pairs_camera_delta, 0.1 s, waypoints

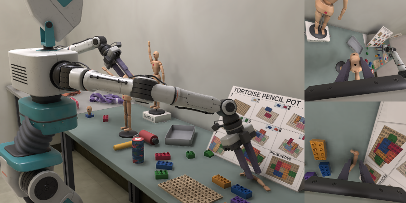R 366 258 1197, 40 92 6, 80 -38 46, 32. L -123 -121 1701, 61 76 -22, 37 -52 -77, 37. Base. Camera 576, -1 -97 -24

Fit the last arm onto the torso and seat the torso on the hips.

R: position x=+2 y=+7 z=+2 rotation rx=+0.0 ry=+0.0 rz=-0.1 grip=-32 | L: position x=+0 y=+0 z=+0 rotation rx=+0.1 ry=+0.6 rz=+0.7 grip=-37 | base forward=+0 left=+0 turn_left=+0.0
